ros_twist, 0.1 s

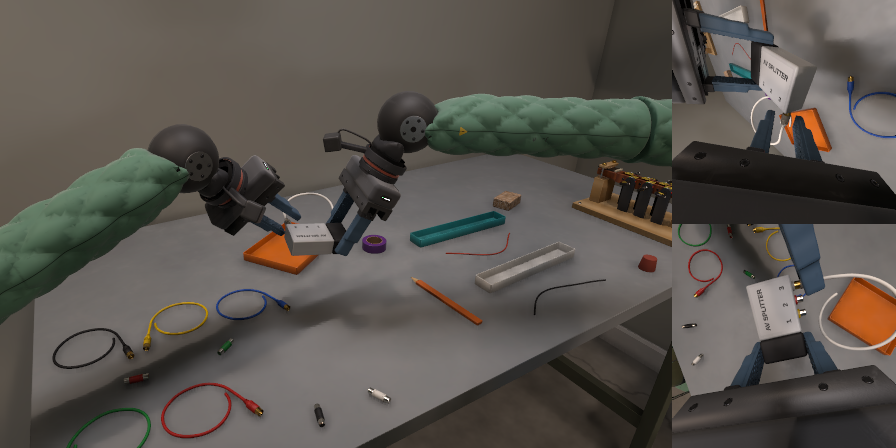R 696 -64 960, 15 47 -87, 99 -8 13, 54. L 745 9 979, 27 -69 -67, 16 72 -68, 27. Camera 84 183 1305, 83 -33 -44, -37 -93 0

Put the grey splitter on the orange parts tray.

right_twist: {linear: {x: 0.000, y: 0.000, z: 0.000}, angular: {x: 0.00, y: 0.00, z: 0.00}}
right_gripper: {position: 0.044}
left_twist: {linear: {x: 0.001, y: 0.017, z: 0.020}, angular: {x: 0.00, y: 0.00, z: 0.00}}
left_gripper: {position: 0.027}
